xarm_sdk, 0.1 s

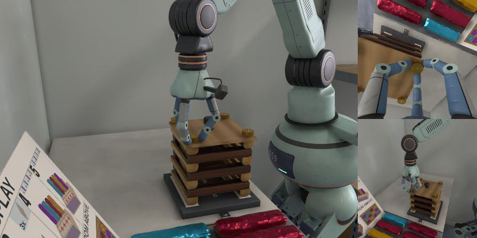R 435 227 195, 0 0 -100, 99 -16 0, 30, tips 0 -23 146, 20 12 146, -21 11 146. Base. Camera 637 850 444, -25 -92 -31, -96 27 0
arm.set_servo_cartesian([434.8, 226.7, 195.2, 180.0, 0.0, 80.7])
arm.set_gripper_position(182)
arm.move_thumb(0.0, -23.0, 146.4)
arm.move_index(20.1, 11.6, 146.4)
arm.move_middle(-20.6, 11.4, 145.9)
base.move(0.0, 0.0, 0.0)

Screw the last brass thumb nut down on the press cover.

arm.set_servo_cartesian([434.8, 226.6, 195.3, 180.0, 0.0, 108.2])
arm.set_gripper_position(187)
arm.move_thumb(0.0, -24.0, 146.4)
arm.move_index(21.1, 11.6, 146.4)
arm.move_middle(-20.2, 11.9, 146.8)
